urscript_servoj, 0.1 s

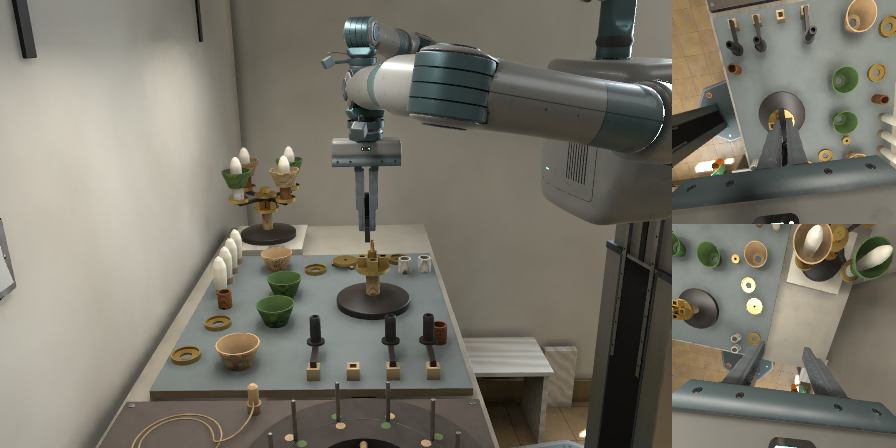R joints 121 67 -100 122 -71 99 -119, 461 -371 293, 0 0 -100, -11 -99 0, 70. L joints 103 14 -96 104 -79 85 -13, 531 -17 199, 1 2 -100, 98 -20 0, 9. Torso joints 741. Base. Camera 760 1056 564, -15 -94 -31, -99 17 -3
servoj([2.1039, 1.1779, -1.7513, 2.1262, -1.2337, 1.7256, -2.0716]) # right
rq_move(115) # right
servoj([1.7963, 0.2485, -1.6804, 1.8155, -1.3814, 1.4888, -0.2313]) # left
rq_move(237) # left
set_torso([0.741])
set_base([0.000, 0.000, 0.0000])

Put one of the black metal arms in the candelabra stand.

servoj([2.1048, 1.1767, -1.7505, 2.1255, -1.2321, 1.7261, -2.0709]) # right
servoj([1.8152, 0.1389, -1.6526, 1.7674, -1.3479, 1.4879, -0.1689]) # left
rq_move(254) # left
set_base([0.000, 0.000, -0.0001])
